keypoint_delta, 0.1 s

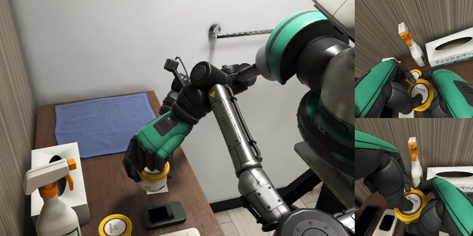R -49 529 568, 11 72 -69, -98 -3 -18, 53, tips 6 10 124, 22 77 126, 2 79 126, -10 43 56, -22 42 51. L -49 490 562, -11 98 17, 82 -1 57, 13, tips 16 -28 123, 16 -70 124, 6 -44 67, -10 -41 60, -21 -40 54. Camera 658, 1 56 83, 100 -1 0

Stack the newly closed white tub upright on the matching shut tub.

R499503501485500498514500504t514559477i499471492m503469487r500500499l500500500 L500501501511500505497502496t499507501i500498501m500500503r500500501l500501502
